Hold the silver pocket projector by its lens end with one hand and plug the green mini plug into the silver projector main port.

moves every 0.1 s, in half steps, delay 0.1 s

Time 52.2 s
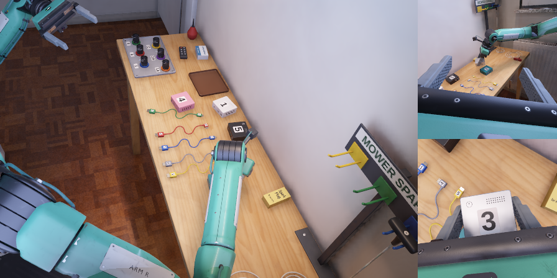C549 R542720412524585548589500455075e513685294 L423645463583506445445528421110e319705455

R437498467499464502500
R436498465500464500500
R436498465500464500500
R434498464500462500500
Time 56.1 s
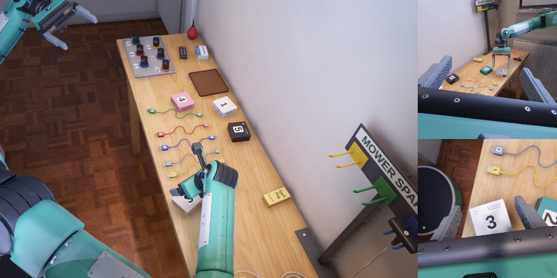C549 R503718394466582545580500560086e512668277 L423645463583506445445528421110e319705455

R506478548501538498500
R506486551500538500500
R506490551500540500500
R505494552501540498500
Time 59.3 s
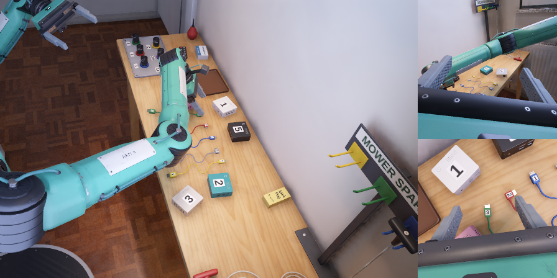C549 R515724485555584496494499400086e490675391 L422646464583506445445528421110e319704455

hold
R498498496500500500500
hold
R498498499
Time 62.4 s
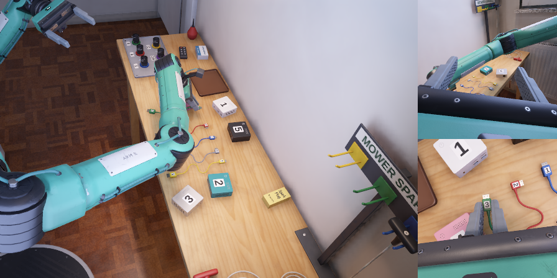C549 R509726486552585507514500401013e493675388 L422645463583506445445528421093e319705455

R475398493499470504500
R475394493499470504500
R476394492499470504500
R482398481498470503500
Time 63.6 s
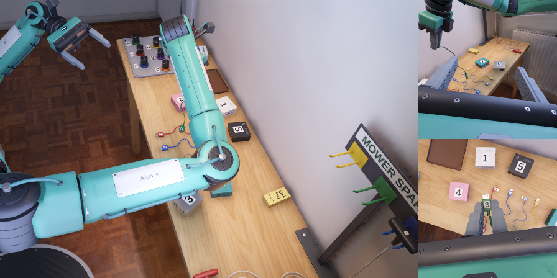C549 R507673462531589535575500434013e517655359 L435658452582517445442524422093e324707452

R546490401499470502500 L557558446505500514500e537510485
R546496401499470502500 L557556446505500514500e539508485
R547498400499470502500 L556556444503500515500e541504486
R547496400499468502500 L554556446503500515500e541502486
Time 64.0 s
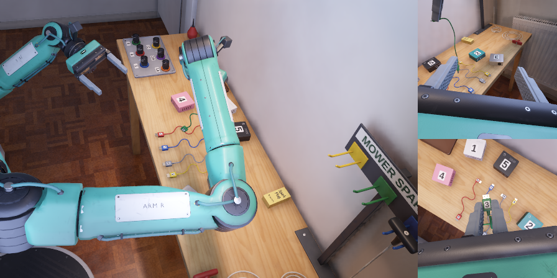C549 R517671441522589541588500452013e524654333 L449671440579527445440520423093e331709450

R547496403499468502500 L554556446505500514500e542502485
R546498401499470502500 L554556446506500515500e545500484
R545500403500470500500 L556556447506500515500
R545502403500470500500 L555556449503500515500
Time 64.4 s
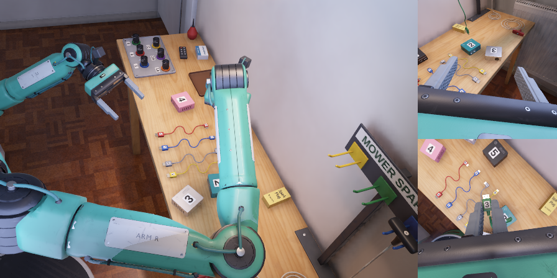C549 R529671420511589544597500475013e524651307 L462684428575538446437516424093e340710446

R543506402500468500500 L554556446503500515500
R537516403500468500500 L554556446505500514500
R532526406500468500500 L554556446505500514500
R522540419502470501500 L554556446503500515500
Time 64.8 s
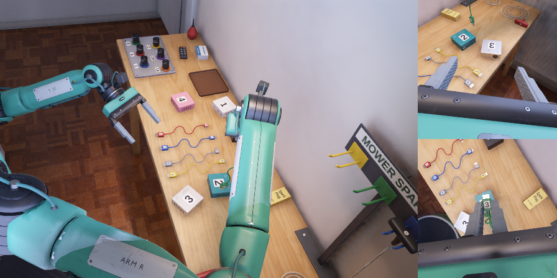C549 R538673399501589546600500498013e518645284 L475696416570547447435511424093e351709442

R513552431503470500500 L556554447505500514500e560492465
R502564441501468498500 L556556447505500514500e561492461
R494574449500468500500 L554556446503500515500e562488459
R483586464502470501500 L553554448505500514500
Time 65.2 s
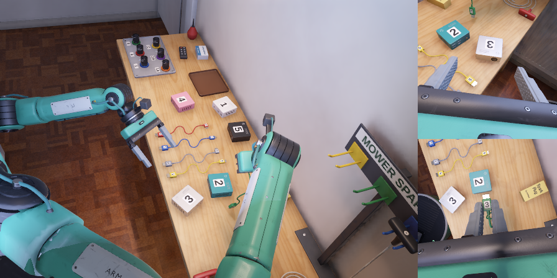C549 R542685383490588546598500522013e512639271 L488709404564556448434506425093e363707435

R476594476502470501500 L552552449505500514500
R469600484502468501500 L541542456504500511500e552472472
R466598489502468501500 L529528469504500508500e537468488
R468586493503470500500 L513514487e521480496
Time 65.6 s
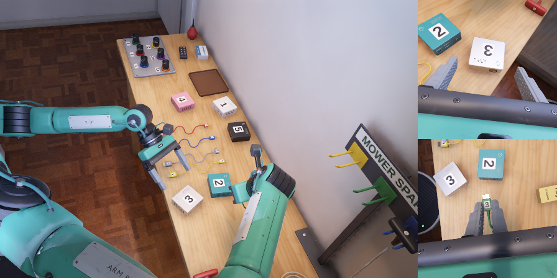C549 R538706377478587543590501544013e511638270 L499721393558564449433501425093e375703427

R471576492503470500500 Le508492499
R475562493502470501500
R479550494502470501500
R485538493502474501500
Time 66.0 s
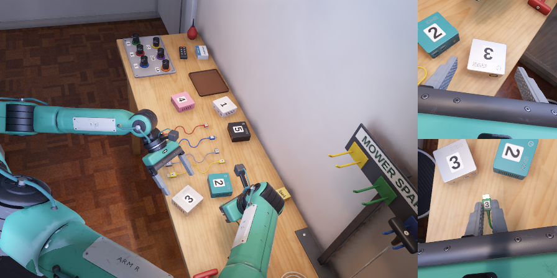C549 R532723376468586539577500563013e514641274 L501723392556566450433500425093e377700427

R486526495502478501500
R492512497500488500500
R496502499500496500500
L497498498
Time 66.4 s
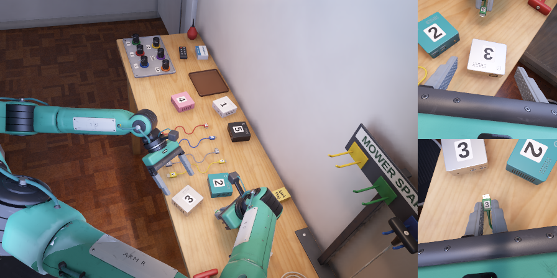C549 R530730375461586534567500575013e516644278 L501723392556566450433500425093e377700427

hold
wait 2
L496496499
hold
hold
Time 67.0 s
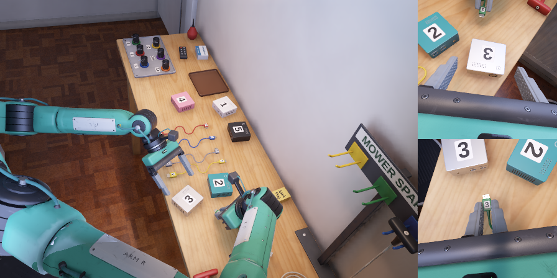C549 R530730375461586534566500575013e516644278 L501723392556566450433500425093e377700427

hold
R497498500 L498496499e504486508
Le505468526
L497496500e503454538
L497496500e505446539
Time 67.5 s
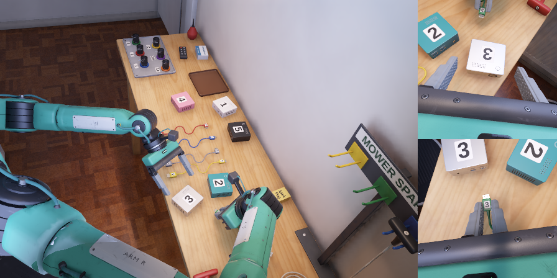C549 R530730375461586534566500575013e516644278 L501723392556566450434500425093e377697430

Le507444533
L500498497e510450523
L506506489e517474501
L511518483500502500500e520500480
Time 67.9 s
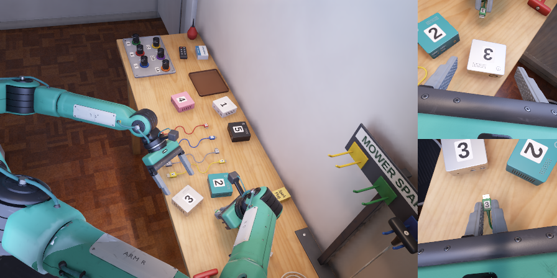C549 R530730375461586534566500575013e516644278 L501723391556566450434500425093e378686438

L509530485
L506540489
L503538492
L502532494e509508482
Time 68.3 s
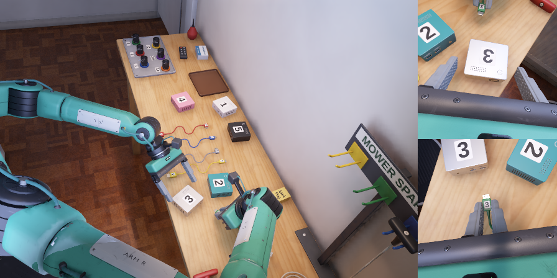C549 R530730375461586534566500575013e516644278 L504729389556566449433500426093e381688434

L501522496e509500489
L500514497
hold
hold
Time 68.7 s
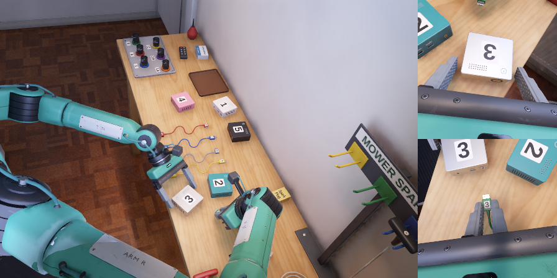C549 R530730375461586534566500575013e516644278 L505735388556566450433500426093e382689432

hold
hold
R484510511502496501500 L498498499500500500467
R470522525502494504500
R466524531502496504500
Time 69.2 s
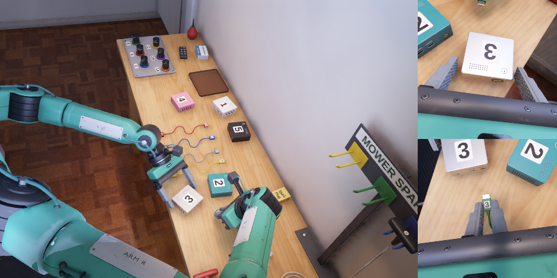C549 R529731376460585534565500576013e516645279 L505735388556566450433500426083e382689432

R467518530
R471510521
R478504516
R488500509
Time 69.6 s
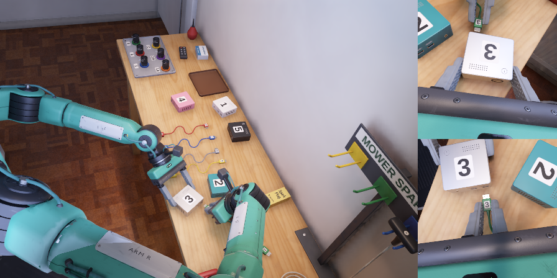C549 R522736382458584534564501577013e518648283 L505735388556566449433500426074e382689432

hold
hold
hold
R497498500
R496498502
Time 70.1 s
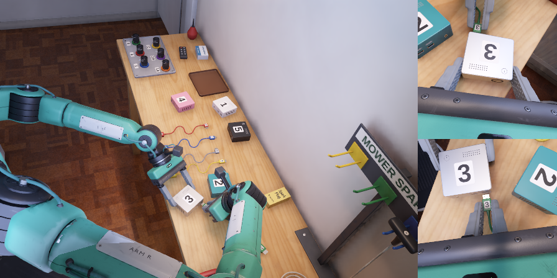C549 R521736384458584534564501577013e518649284 L505735388556566449433500426074e382689432

R492498504
R491498505
R489498507
R484498511501500498500
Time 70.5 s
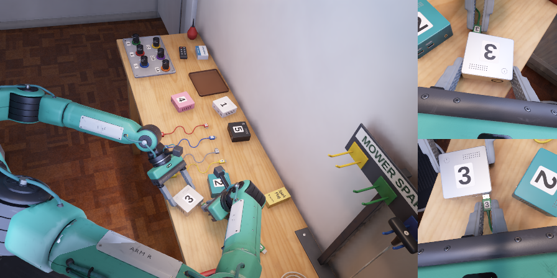C549 R520736384458584534564501577013e518649284 L505735388556566449433500426074e382689432

R481498515
R477500517 L498498496
R474500518
R474500518
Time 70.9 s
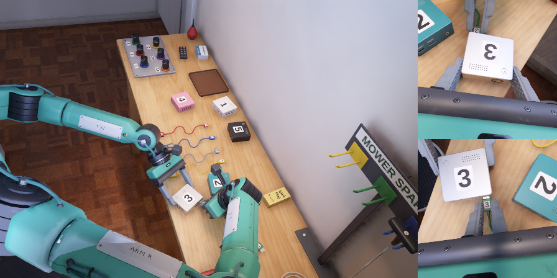C549 R519736386460585534565500576013e518650284 L504735389556566450433500425074e381689433

hold
hold
R489498501
R496498495
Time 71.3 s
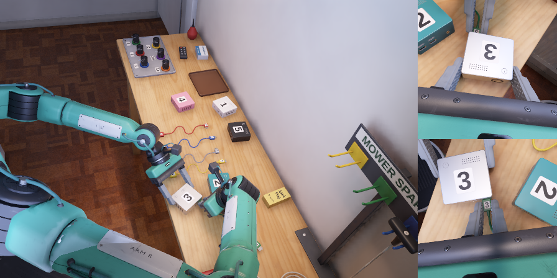C549 R518736387461586534565500576013e519650285 L504735389556566450434500425074e381689433

R503498490
R506498489
R503498492
L497498500
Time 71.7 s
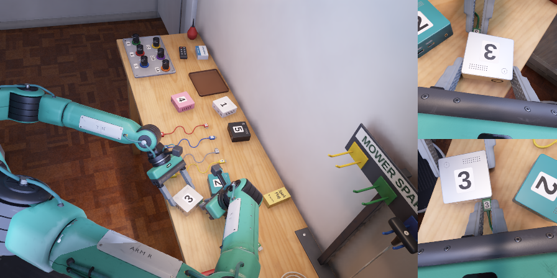C549 R519736385459584535564500577013e518649284 L505735388556566450433500426074e382689432

hold
hold
R502496497500500500515 L496496502500500500519
R504488495 L495490504
R506462492 L485464509
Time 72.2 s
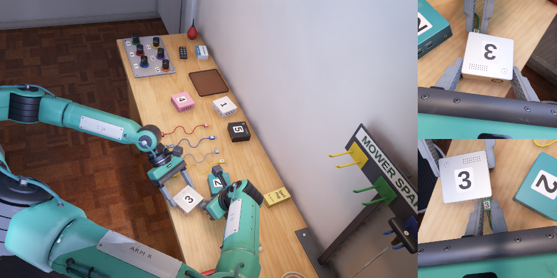C549 R519736385458584535565500576022e518649284 L505735388556566449433500426076e382689431

R509436489 L475438516500500497500
R507416481502500494500 L460418522502500494500
R500406477504500488500 L451408520504500488500
R496412476504500485500 L452414516505500486500
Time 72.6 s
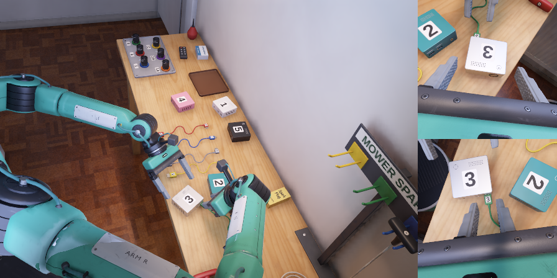C549 R522724382460585535565499576028e516645279 L500724391557565450433502426093e377684440

R496428479503500490500e481482465 L457430513504500488500
R499458489502500494500 L475458506
hold
R498500499
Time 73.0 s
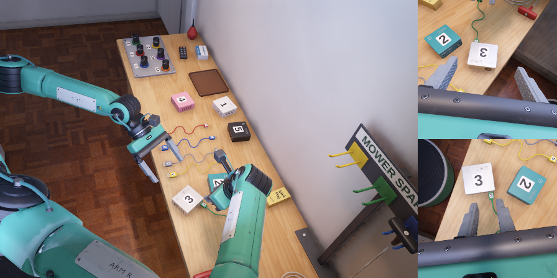C549 R521709378468587538564491576028e512639271 L492709394562562452434509426093e368678450

hold
hold
hold
hold
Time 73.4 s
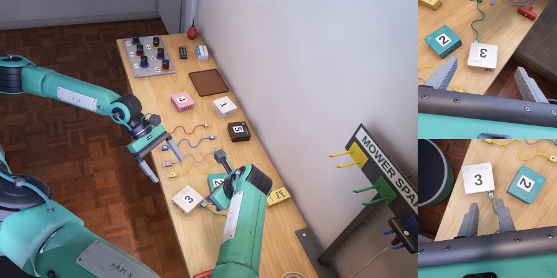C549 R521709378467587537564491576028e512639270 L492710394562562452433509426093e369678450

hold
hold
hold
hold
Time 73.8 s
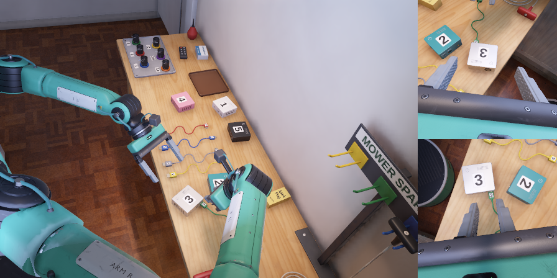C549 R521709378467587537564491576028e512639270 L492710394562562452433509426093e369678450

hold
hold
hold
hold
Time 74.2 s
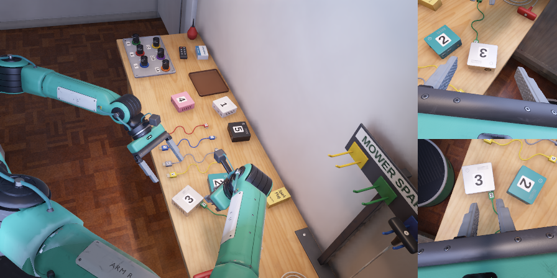C549 R521709378467587537564491576028e512639270 L492710394562562452433509426093e369678450

done
